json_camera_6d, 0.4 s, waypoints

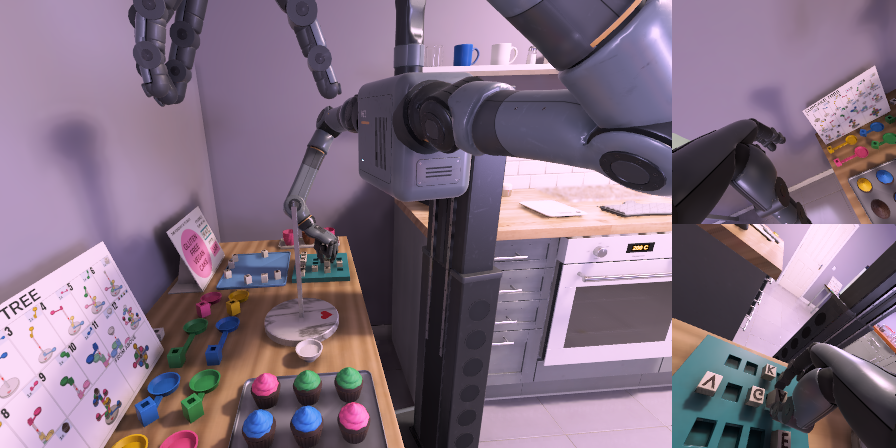R -31 125 1205, 3 95 31, 96 6 -28, 7, tips 17 29 124, 25 60 125, 6 45 64, -14 42 57. L -64 -108 261, 3 95 31, 97 -10 21, 96, tips 17 13 122, 29 -106 123, 6 -107 125, -18 -107 121. Base. Camera 549, -3 -95 -31
{"right": {"position": [-0.031, 0.125, 1.205], "rotation": [0.289, -0.307, 0.907, 0.957, 0.060, -0.285], "gripper": 0.007, "thumb": [0.017, 0.029, 0.124], "index": [0.025, 0.060, 0.125], "middle": [0.006, 0.045, 0.064], "ring": [-0.014, 0.042, 0.057]}, "left": {"position": [-0.064, -0.108, 0.261], "rotation": [-0.233, -0.299, 0.925, 0.972, -0.101, 0.212], "gripper": 0.096, "thumb": [0.017, 0.013, 0.122], "index": [0.029, -0.106, 0.123], "middle": [0.006, -0.107, 0.125], "ring": [-0.018, -0.107, 0.121]}, "base": [0.000, 0.000, 0.000]}

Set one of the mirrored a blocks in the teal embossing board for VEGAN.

{"right": {"position": [-0.030, 0.128, 1.205], "rotation": [0.256, -0.309, 0.916, 0.966, 0.050, -0.253], "gripper": 0.000, "thumb": [0.020, 0.040, 0.121], "index": [0.024, 0.048, 0.121], "middle": [0.006, 0.045, 0.064], "ring": [-0.013, 0.042, 0.057]}, "left": {"position": [-0.064, -0.107, 0.261], "rotation": [-0.233, -0.299, 0.925, 0.972, -0.101, 0.212], "gripper": 0.096, "thumb": [0.017, 0.013, 0.122], "index": [0.029, -0.106, 0.123], "middle": [0.006, -0.107, 0.125], "ring": [-0.018, -0.107, 0.121]}, "base": [0.000, 0.000, 0.000]}
